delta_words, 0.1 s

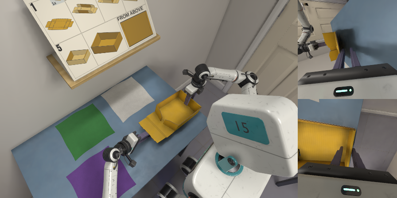R 266 926 587, -6 100 -5, 75 8 66, 36. L 23 923 372, 65 49 58, -37 87 -32, 21. Base. Camera 969, 2 84 54, 100 -2 0

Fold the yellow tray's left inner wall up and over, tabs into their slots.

R up 22 tipaway 0 L right 0 B500500500
